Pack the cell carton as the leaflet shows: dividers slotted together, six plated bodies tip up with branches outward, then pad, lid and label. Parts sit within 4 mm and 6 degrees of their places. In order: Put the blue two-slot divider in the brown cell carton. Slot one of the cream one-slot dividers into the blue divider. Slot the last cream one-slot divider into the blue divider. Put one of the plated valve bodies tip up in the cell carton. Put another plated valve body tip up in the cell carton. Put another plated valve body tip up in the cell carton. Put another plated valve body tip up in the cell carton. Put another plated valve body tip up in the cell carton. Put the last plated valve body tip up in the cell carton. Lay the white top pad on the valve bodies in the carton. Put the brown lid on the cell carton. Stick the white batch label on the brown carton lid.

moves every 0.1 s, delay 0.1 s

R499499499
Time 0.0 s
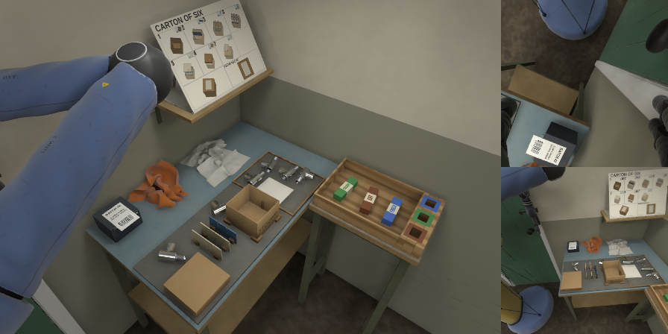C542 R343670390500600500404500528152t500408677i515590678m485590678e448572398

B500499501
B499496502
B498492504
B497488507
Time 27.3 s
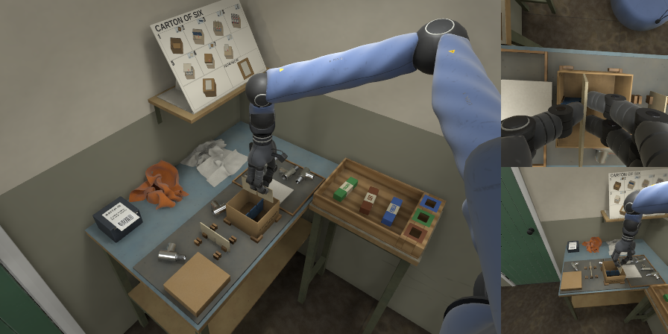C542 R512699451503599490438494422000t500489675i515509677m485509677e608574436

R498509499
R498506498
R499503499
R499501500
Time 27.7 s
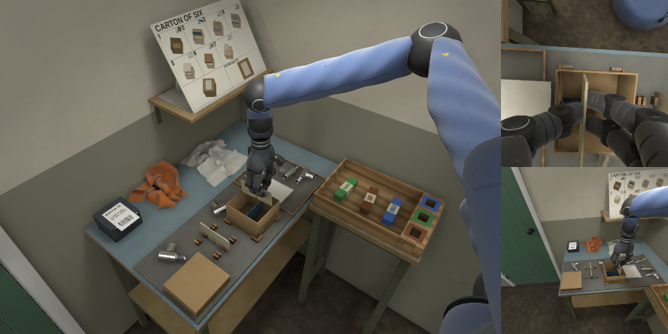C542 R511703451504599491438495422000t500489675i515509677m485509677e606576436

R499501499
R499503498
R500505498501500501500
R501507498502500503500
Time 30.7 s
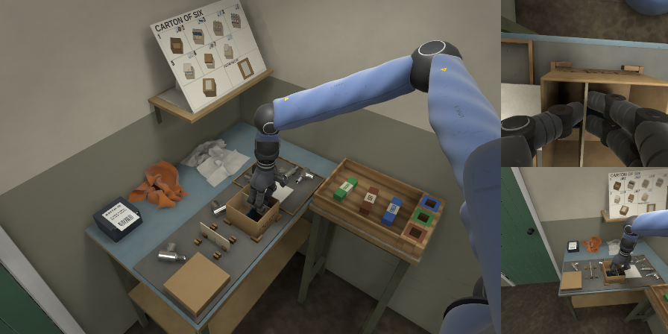C542 R512721450496600496438495421000t500489675i515509677m485509677e611587438

hold
hold
R499500497504500496500t500512495i500490496m500489496
R499503497509500492500t500509497i500492497m500492497
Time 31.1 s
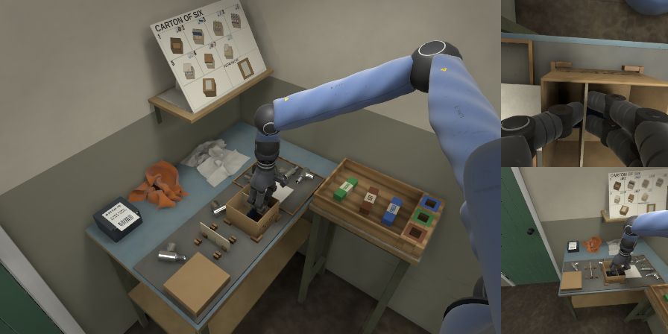C542 R512722451497600497438496421000t500489675i515509677m485509677e609586438

R497505496512500491500t500506498i500494498m500493498
R497505496512500490500t500505498i500495498m500494498e460494500
R499506497511499491500t500504498i500496498m500495498
R499507498509499493500i500496499m500497499
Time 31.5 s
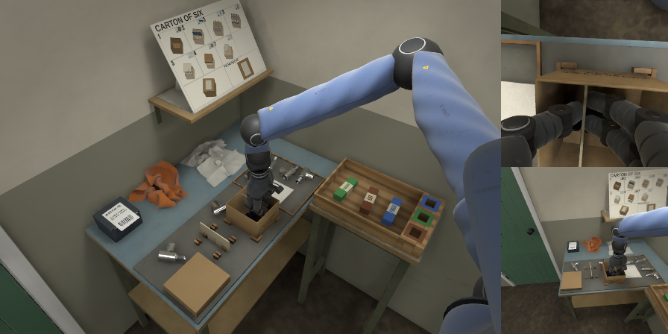C542 R511724450510599514439517422000t500488676i515509677m485509678e593584438

R500508499505500496500t500504499i500498500
R500504499503501498500m500498499
Rt500504499i500498499
R500500499
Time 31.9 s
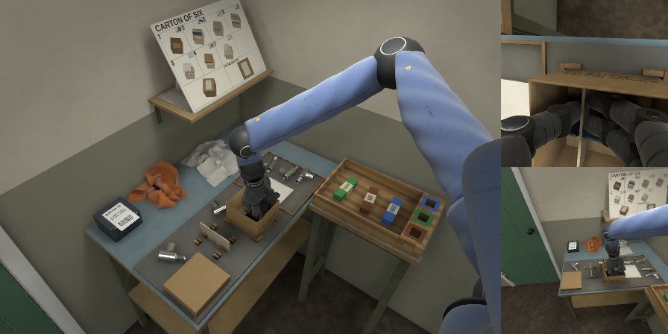C542 R511726450515597520440525424000t500487677i515510678m485509678e588584438

Rt500504498m500498499
hold
Rt500503499i500498500
R500500499t500501500i500499500m500499500
Rt500499500i500501500m500501500
R500499499t500498500i500502500m500502500
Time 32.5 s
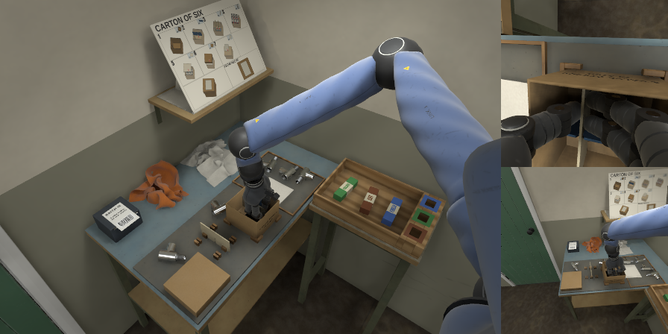C542 R511727450516597521440526424001t500487677i515510678m485510678e588585438

R500497498t500497500i500503500m500503500
R500497498t500498500
Ri500502500m500502500
hold
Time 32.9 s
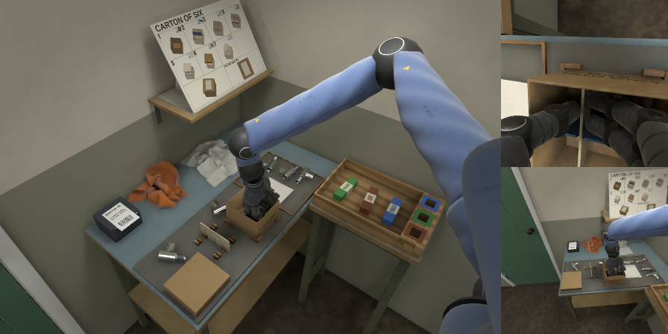C542 R511727450516597521440526424007t500484677i515513678m485513678e588585438

Ri500501500m500501500
Ri500501500
R500494499
R500489499
R499482498499500500500
R498476497497500502500
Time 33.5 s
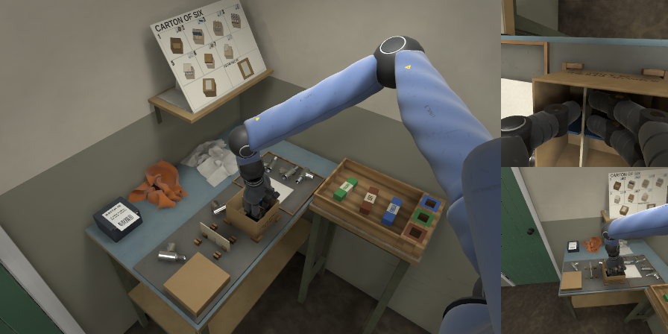C542 R511724450516597520440526424008t500484677i515514678m485514678e589582437

R495469495496500503500e514485498
R491467491495500503500
R480473483495500503500
R470482475495500503500
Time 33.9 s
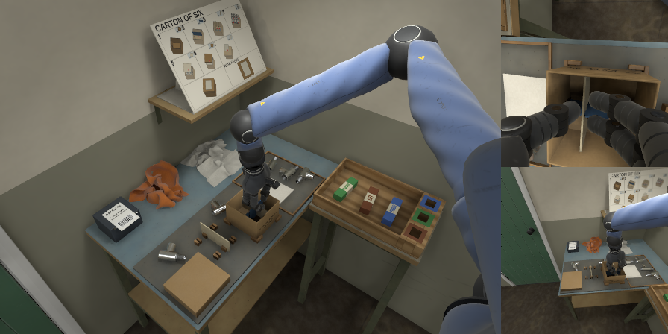C542 R508711447511598514439518423008t500484677i515514678m485514678e593576436

R466490471496500503500e480500499
R465495470496500504500e479502499
R465499470495500504500e480508500
R466503470495500504500e478511500
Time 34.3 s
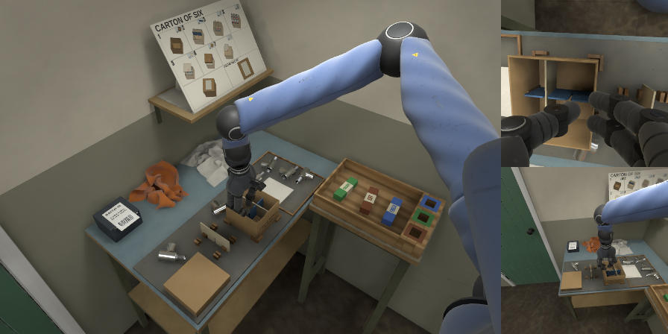C542 R494708436507599509439511422008t500484677i515514678m485514678e586576436

R466510471495500504500e477514500
R469513474496500503500
R478517481497500502500
R488516489498500502500
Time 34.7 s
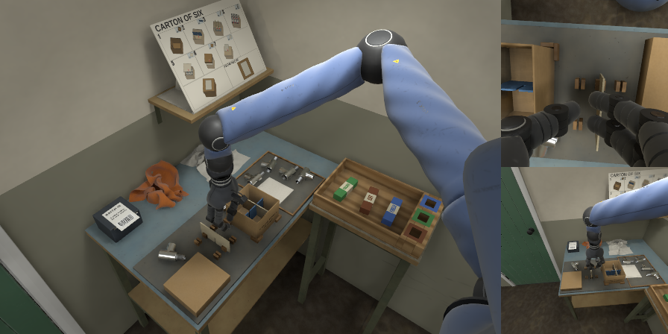C542 R478713422502600501439502421008t500484677i515514678m485514678e573582435

R496510494
hold
hold
R500498499
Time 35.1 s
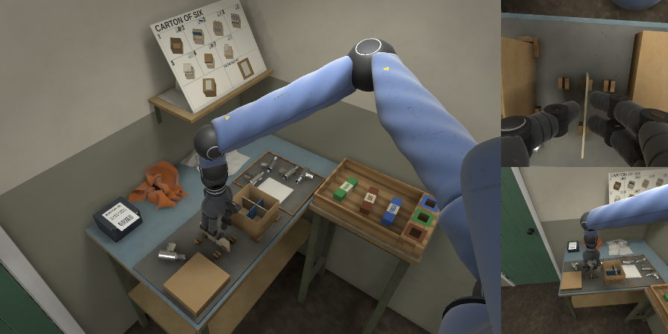C542 R477717421501600500438500421008t500484677i515514678m485514678e573585436

R500500499i500501500m500501500
R499509498500500501500
R498518498
R499519499
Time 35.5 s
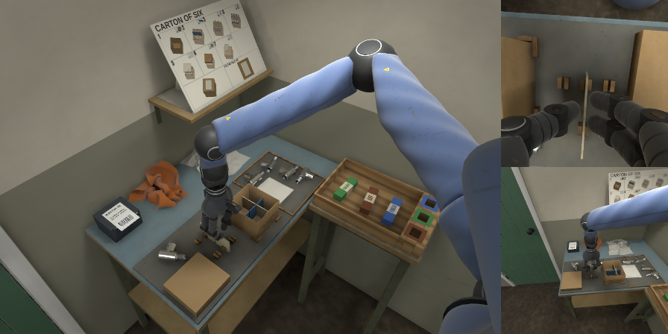C542 R476720420500600500438500421009t500484677i515515678m485515678e572588436

R499514499e495509500
R500510498
R500506498
R501503498
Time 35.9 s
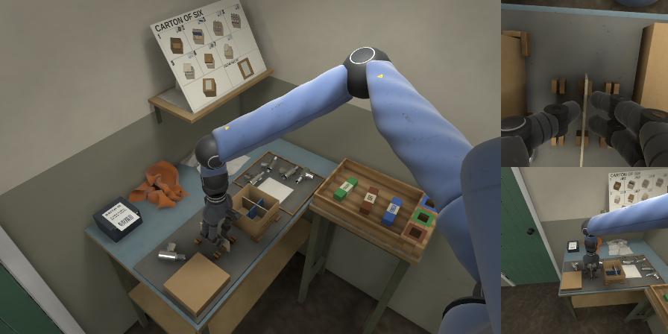C542 R476726421500600500438500421009t500484677i515515678m485515678e571590436

hold
hold
Rt500505500i500496500m500496500
Rt500506500i500495500
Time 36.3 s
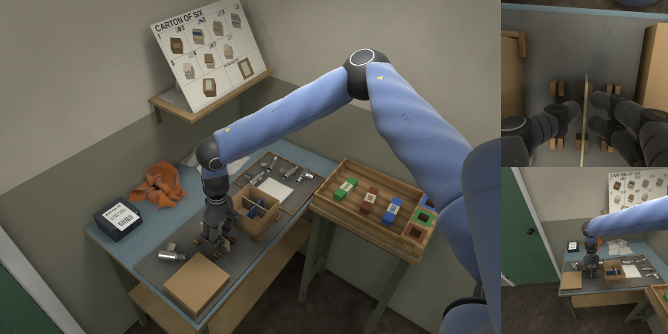C542 R476727420500600500438500421009t500484677i515515678m485515678e571591436

Rt500506500m500496500
Rt500505500i500495500m500495500
Rt500503498i500498499m500498499
Rt500509495i500493497m500493497
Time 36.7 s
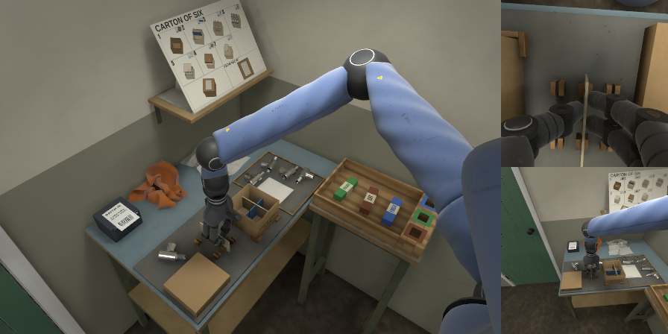C542 R476727420500600500438500421000t500489678i515511679m485511679e571591436

Rt500516492i500489495m500489495
Rt500517491i500487494m500488494
Rt500517492m500488495
R500497499
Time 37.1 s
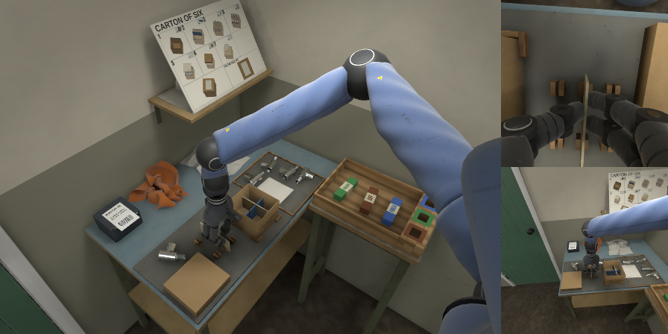C542 R476727420500600500438500421000t500490676i515510678m485510677e571591436

R500492499
R500486499
R500478499
R501470500
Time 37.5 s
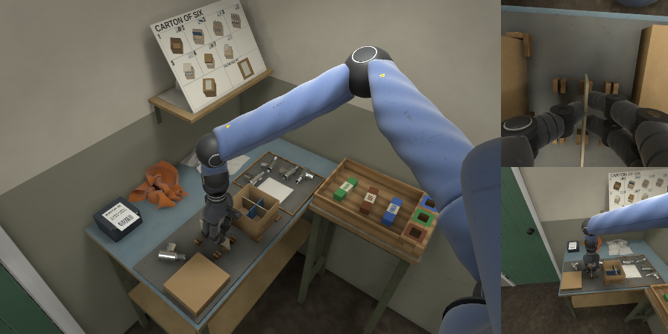C542 R476723421500600500438500421000t500490676i515510678m485510678e572589436

R506462503e513478499
R512458508499500499500e519475499
R518461513498500499500e523478499
R524466518497500499500
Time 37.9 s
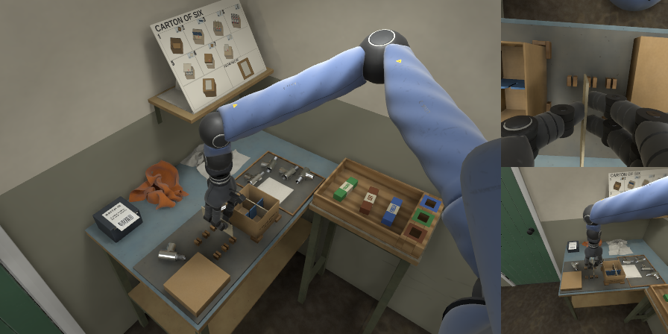C542 R481705425500600499439499421000t500490676i515510678m485510678e581577436

R530474522497500498500
R533481525497500498500
R535489526496500498500e532498501
R534495525496500498500e527499500
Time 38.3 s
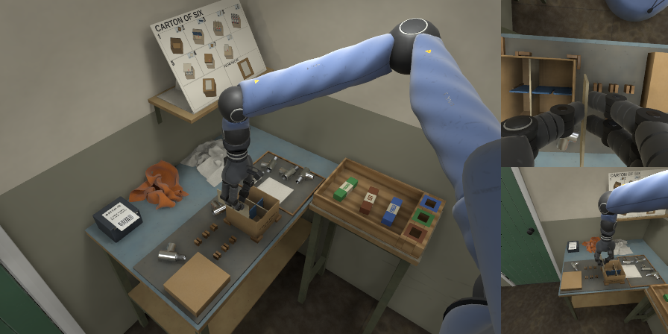C542 R496697436501600493439496421000t500491676i515510678m485510678e597573436

R527502519
R518506512499500499500
R508504506499500499500
hold
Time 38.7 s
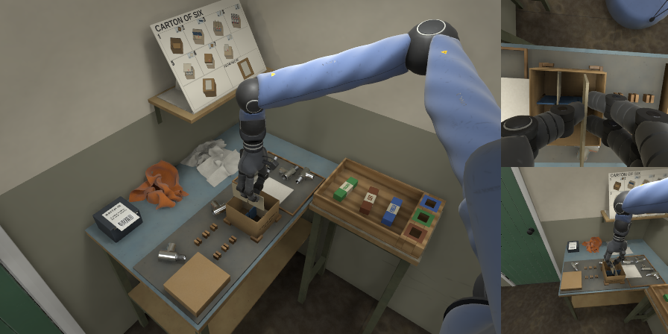C542 R505699443503599490439494421000t500491676i515510678m485510678e603575436

hold
hold
R500503498501500499500
R500508499501501499500
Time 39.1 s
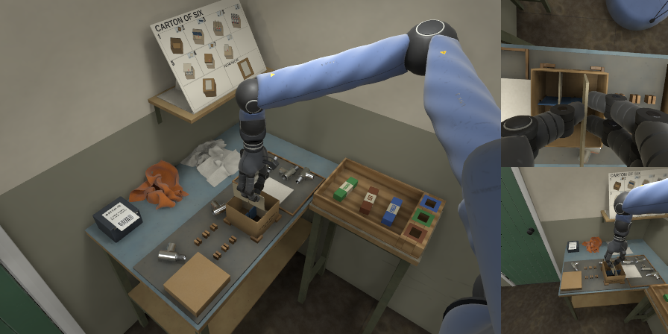C542 R505699442504599491439495421000t500491676i515510678m485510678e602575436

R500509499501501499500i500487494m500487494
R500507499
R499503500
R498500500
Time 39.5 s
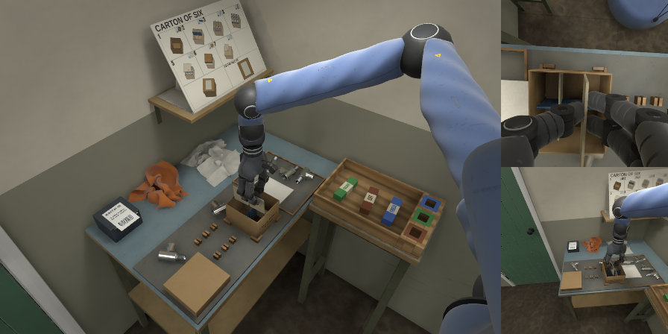C542 R505703443504600491438496422000t500490676i515510678m485510677e601577437

R498501499
R499503499
R501505498501500501500
R502508497502500503500
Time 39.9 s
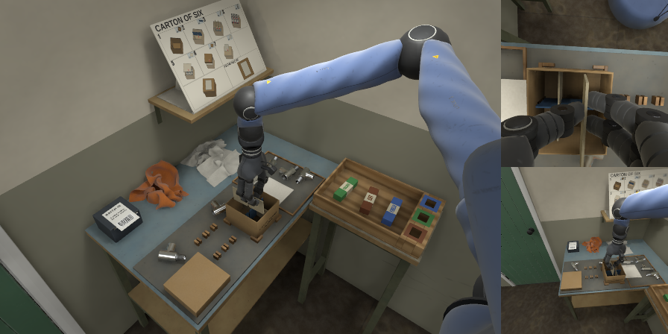C542 R504705443504600492438496422000t500490676i515510678m485510677e601578437

R503510496503500504500
R503512496504500505500e514508501
R502513497503500504500
R501513498
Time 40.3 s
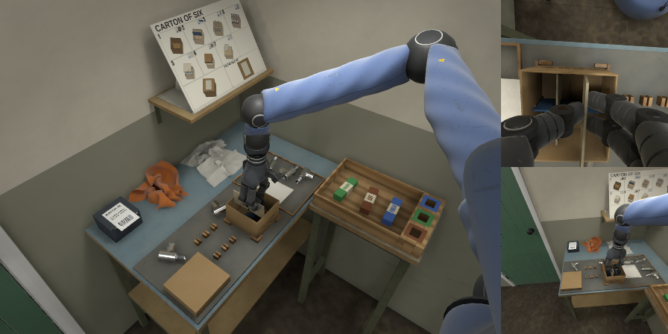C542 R505711442498600496438496421000t500490676i515510678m485510677e606581437

R500512499
R500511498
R500508498
R500505498501500501500
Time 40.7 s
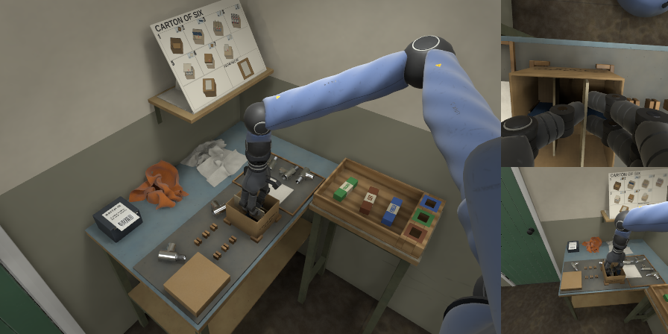C542 R505716442498600496438495422000t500490676i515510678m485510677e606585438

hold
hold
R499498499
hold
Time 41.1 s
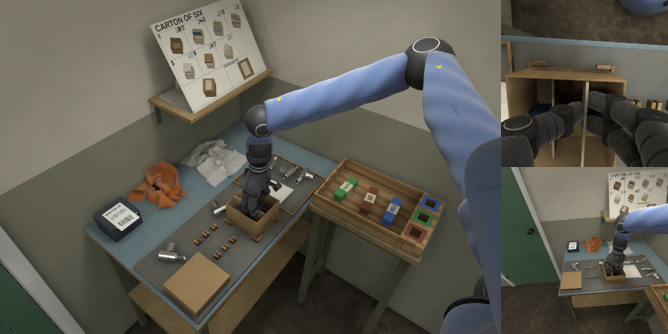C542 R505717442497600497438496422000t500490676i515510678m485510677e606585438

hold
hold
R500500499
R499501499
R499502499499500500500
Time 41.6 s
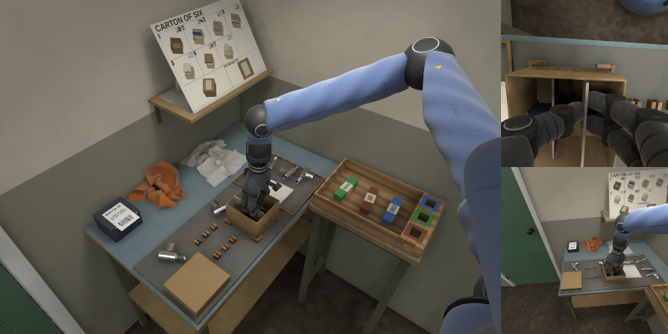C542 R505718442497600497438495422000t500490676i515510678m485510677e606585438

R499502500
R500503500498500501500
R500503499498500502500t500515493
R501503500498500502500
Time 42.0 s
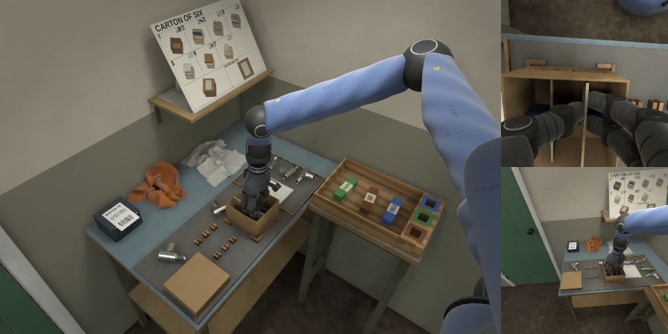C542 R505719442496600494438493422000t500490676i515510677m485510677e607587438

R501503500498500502500
R500502500498500502500
R500501499
R500500499
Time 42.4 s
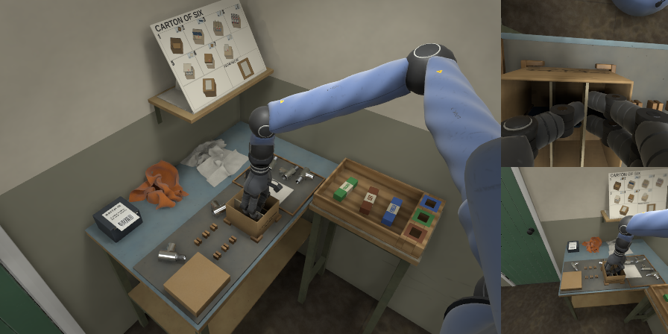C542 R505721443493599491439489422000t500490676i515510677m485510677e609589438

R499498499
hold
hold
hold
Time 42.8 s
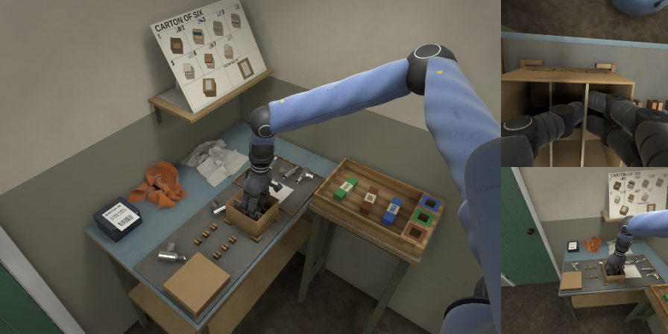C542 R505721443493599491439489422000t500490676i515510677m485510677e609589438

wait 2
R501500499496500503500t500513494i500489495m500489495
R501502500493500506500t500510495i500491496m500491496
R502504501491500508500t500508497i500493497m500493497
R501504500491500508500t500506498i500494498m500494498
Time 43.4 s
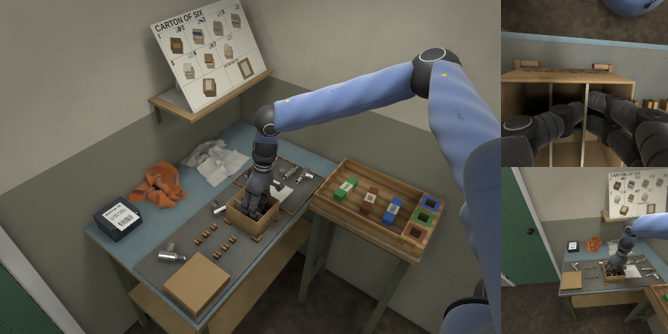C542 R506722443486597482440477423000t500490676i515510678m485510677e615593438

R500503500494500505500t500505498i500495498m500495498
R499503499497500503500
R498502499t500504499i500495498m500495498
Rt500503499m500496498
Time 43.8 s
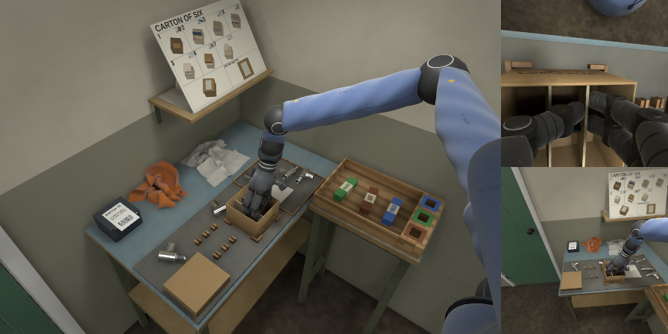C542 R506723443481595476441469425000t500490676i515511678m485511678e619596438

hold
Ri500496498
Rt500502499i500497499m500497499
R499501499t500501500i500499500m500499500
Rt500499500i500501500m500501500
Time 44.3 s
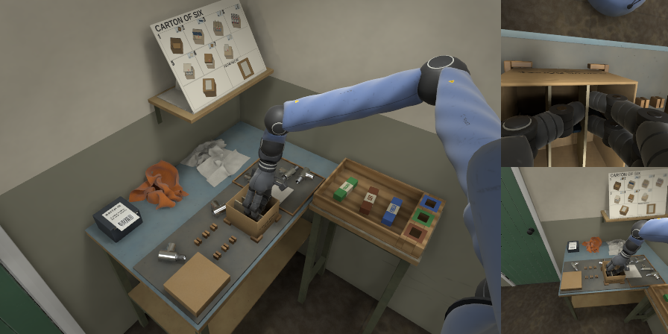C542 R506724443481595476441469425000t500489676i515511678m485512678e619596438

Rt500498500i500502500m500502500
R500498498t500497500i500503500m500503500
R500497498
Rt500497500i500501500m500501500
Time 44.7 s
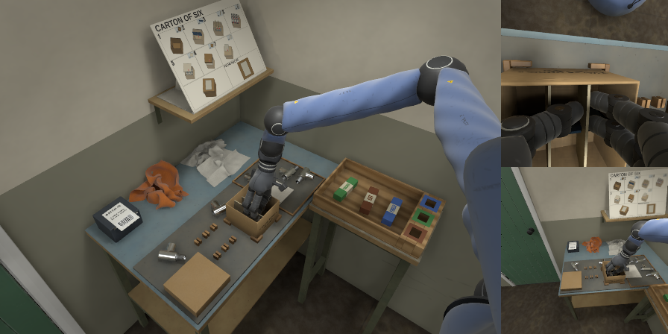C542 R505724443481595476441469425005t500487677i515514678m485514678e619596438

Rm500499500
Rm500499500
R500498499
R500493498
R500487498501500499500
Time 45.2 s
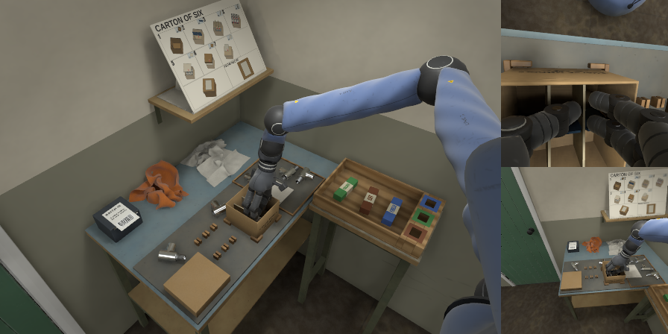C542 R506723443481595476441469425007t500484677i515514678m485514678e619596438

R500476499505501496500m500501500
R497467499508500494500e487474499
R481468491507497495500
R464474484504493497500
